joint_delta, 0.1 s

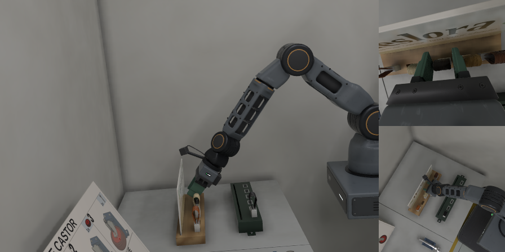R joints -7 41 102 55 -2 127, 634 67 90, 61 5 -79, 8 -100 0, 39. Torso joints 559. Camera 451 1373 602, 13 -97 -22, -99 -11 -10

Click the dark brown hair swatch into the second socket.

R500499500511501489461
